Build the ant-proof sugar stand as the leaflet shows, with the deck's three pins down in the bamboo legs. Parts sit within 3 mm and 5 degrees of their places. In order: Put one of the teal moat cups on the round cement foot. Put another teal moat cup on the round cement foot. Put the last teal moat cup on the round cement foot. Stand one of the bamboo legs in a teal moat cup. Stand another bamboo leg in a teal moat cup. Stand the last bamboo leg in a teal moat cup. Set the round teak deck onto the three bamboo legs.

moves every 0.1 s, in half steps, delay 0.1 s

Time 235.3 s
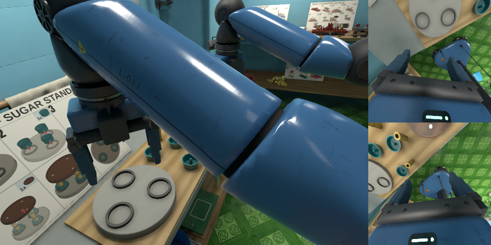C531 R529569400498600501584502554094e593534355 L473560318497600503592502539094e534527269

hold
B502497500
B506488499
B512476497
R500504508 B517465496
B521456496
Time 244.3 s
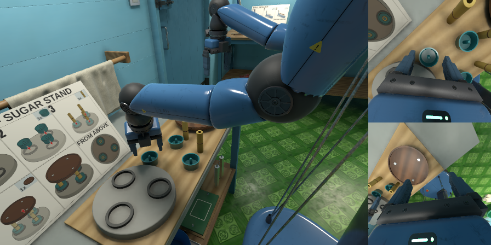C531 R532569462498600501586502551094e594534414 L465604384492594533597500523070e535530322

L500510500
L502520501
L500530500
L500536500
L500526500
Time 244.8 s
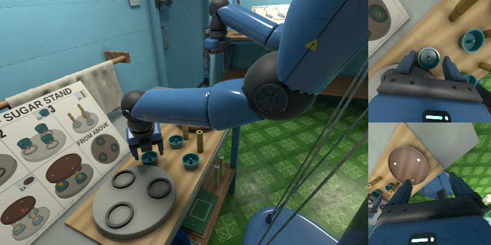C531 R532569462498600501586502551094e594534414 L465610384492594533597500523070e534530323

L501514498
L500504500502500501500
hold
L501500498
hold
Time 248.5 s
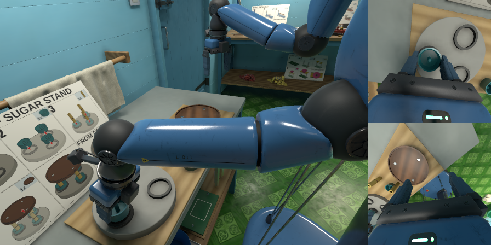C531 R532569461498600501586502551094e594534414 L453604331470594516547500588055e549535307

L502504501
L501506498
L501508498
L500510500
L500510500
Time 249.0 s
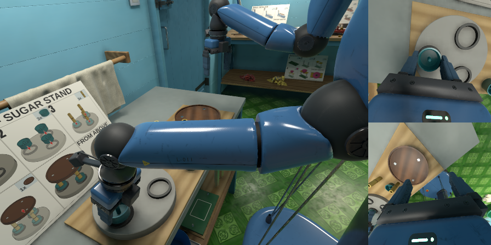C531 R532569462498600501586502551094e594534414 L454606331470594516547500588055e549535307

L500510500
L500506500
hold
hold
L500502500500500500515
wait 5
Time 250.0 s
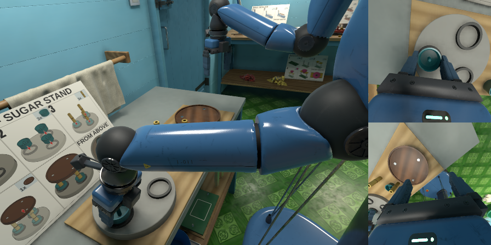C531 R532569462498600501586502551094e594534414 L454607331470594516547500588055e548535307

hold
L500500500
hold
L500490500
L500476500
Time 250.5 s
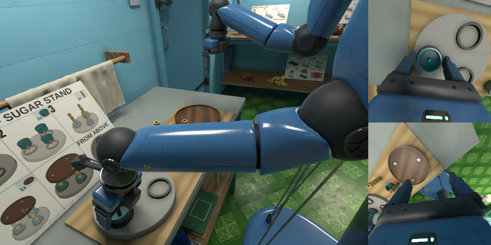C531 R532569462498600501586502551094e594534414 L454608331470594516547500588070e549535307

L510466509501504498500
L525462525499508498500
L542468544498514499500
L561474559499520498500
L571480570501522498500
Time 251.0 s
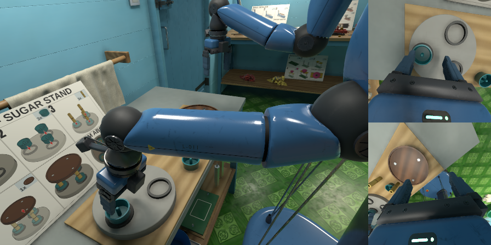C531 R532569461498600501586501551094e594534414 L459599336471594517553500585070e553536307

L572486572501524498500
L574494573499528498500
L574498573499530498500
L572500574499530498500
L574504573499530498500
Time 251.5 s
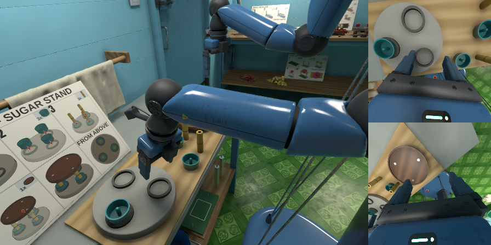C531 R532569462498600501586502551094e594534414 L479596356478595522572501570070e562536305

L571512570501528498500
L565518566501526496500
L554524553499522496500
L536530536501516498500
L520530520
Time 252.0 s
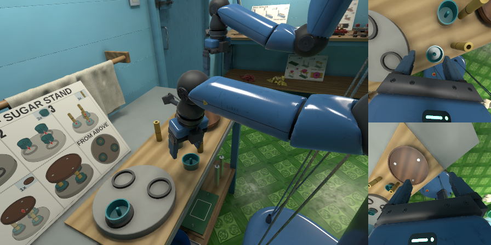C531 R532569462498600501586502551094e594534414 L498600375486596525588500548070e562536305

L507522506500504500500
L500512500500502500500
hold
hold
L500500500
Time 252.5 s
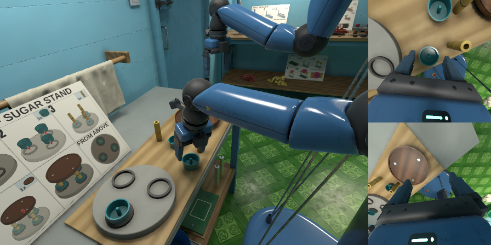C531 R532569461498600501586502551094e594534414 L499605377487596526589500546070e562536305

L500510500
L500520500
L500530500
L500536500
L502528501
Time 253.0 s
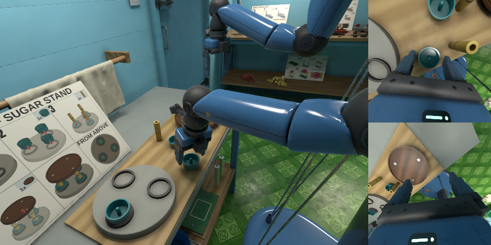C531 R532569462498600501586502551094e594534414 L499610377487596526589500546070e561536306

L502514501
L500504500
hold
hold
L500500500500500500477
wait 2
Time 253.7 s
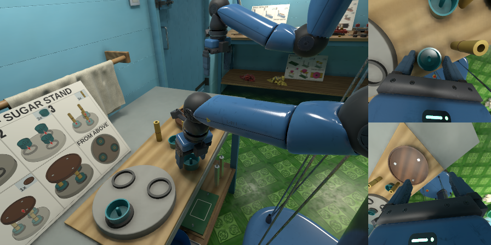C531 R532569462498600501586502551094e594534414 L499613377487596526589500546070e561536306

L500498500
hold
hold
L500496500
L496484499500498500500
L487468495500496500500
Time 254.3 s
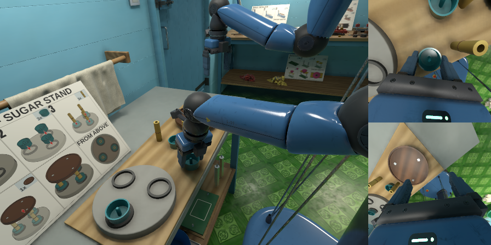C531 R532569462498600501586502551094e594534414 L499612377487596526589500546056e561536306

L462456488500490500500
L435452479500484500500
L416454472500478500500
L407460470500476500500
L401466468499478502500
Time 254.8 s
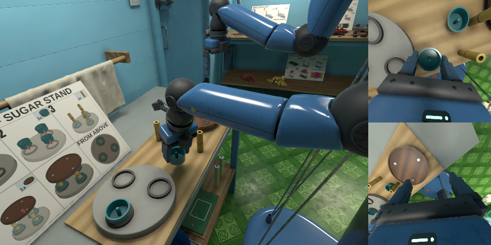C531 R532569462498600501586502551094e594534414 L486602373484596524583499556056e558536309

L399474466498478501500
L399482466498478499500
L401488466500482500500
L416498472499486502500
L437510480499488502500
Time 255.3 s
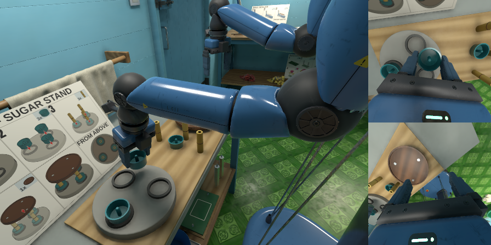C531 R532569462498600501586502551094e594534414 L458595363480596521570499572056e541533315

L464528489
L485540494
L496534499500498500500
L500518500
L502508501
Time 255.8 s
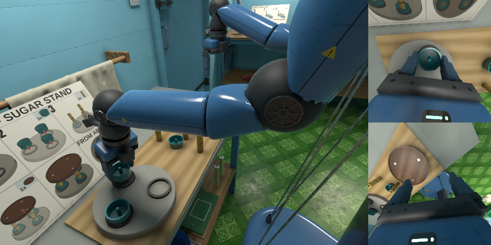C531 R532569462498600501586502551094e594534414 L448603360478596519565500576056e533531318

hold
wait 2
L502500501
L502502501
L502506499
L502508499
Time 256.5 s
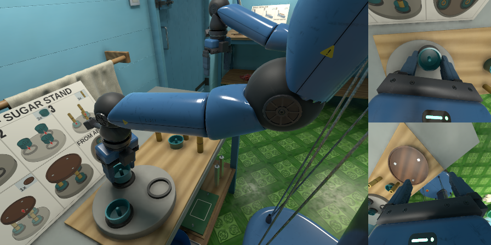C531 R532569462498600501586502551094e594534414 L449604360478596519565500576056e533531318

L500510500
L500510500
L500510500
L500506500
hold
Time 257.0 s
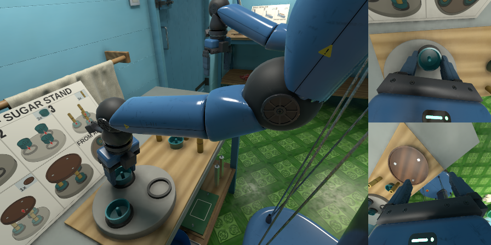C531 R532569462498600501586502551094e594534414 L449607360478596519565500576056e533530318

hold
L502502501500500500514
hold
hold
L500502500
hold
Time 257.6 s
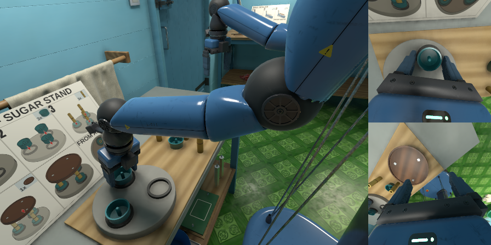C531 R532569461498600501586502551094e594534414 L449607360478596519565500576070e533531318

hold
L500490500
L500474500
L510464511500506500500
L525462529500518500500
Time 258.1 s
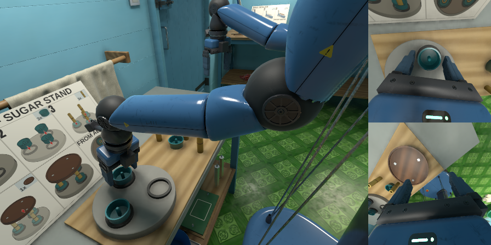C531 R532569462498600501586502551094e594534414 L449604360478596519565500576070e534531317

L540466545502528501500
L549474558502532501500
L556482564502536501500
L557488566502538501500
L557494566502536501500
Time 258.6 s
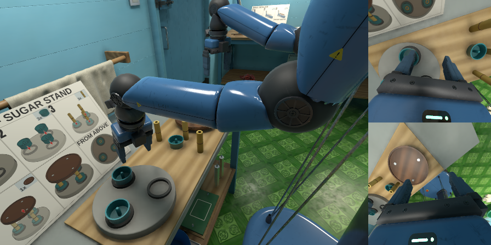C531 R532569462498600501586502551094e594534414 L460597373483595525583500556070e539532319

L557496566502536501500
L557500566502538501500
L557502566504538499500
L556508564504536499500
L554514562504536501500
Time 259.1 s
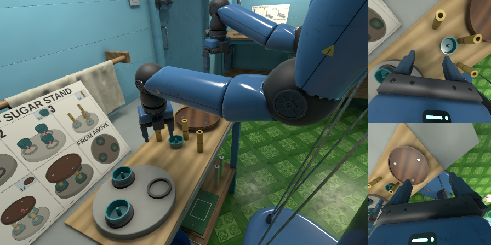C531 R532569462498600501586502551094e594534414 L478596394494595532598499520070e541532324

L546522553502530501500
L536530538502522501500
L521528522502512501500
L508522508
L501512502
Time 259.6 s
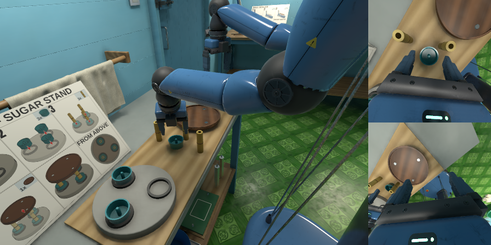C531 R532569462498600501586502551094e594534414 L487603405500594534600500499070e541531328

hold
hold
L501510498
L501522498
L498532499
